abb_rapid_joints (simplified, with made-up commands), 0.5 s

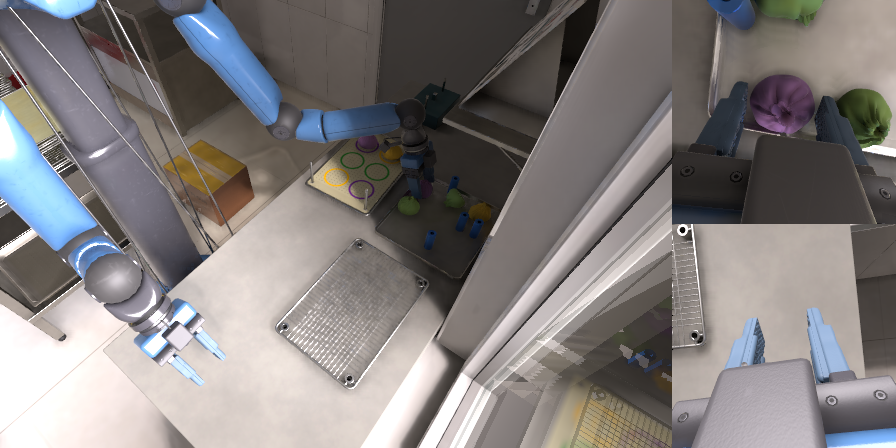R joints 7 -2 131 4 -94 -5, 501 -248 146, 57 1 -82, 0 -100 -1, 42. L joints 30 23 81 10 -87 -29, 584 460 31, 34 0 -94, 0 -100 0, 64. Torso joints 736. Base. Camera 821 -302 848, -35 50 -79, 82 57 -1
T_ROB_R: MoveAbsJ [6.6,-1.9,131.2,4.1,-94.5,-4.6], v10, fine, tool0;
T_ROB_R: g_MoveTo 41.9;
T_ROB_L: MoveAbsJ [29.7,23.1,80.9,9.9,-86.7,-29.0], v10, fine, tool0;
T_ROB_L: g_MoveTo 64.3;
Set_torso [735.9];
Set_base [0.0,0.0,0.0];

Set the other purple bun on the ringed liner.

T_ROB_L: MoveAbsJ [29.7,22.9,79.8,9.9,-85.4,-29.2], v20, fine, tool0;
T_ROB_L: g_MoveTo 55.0;
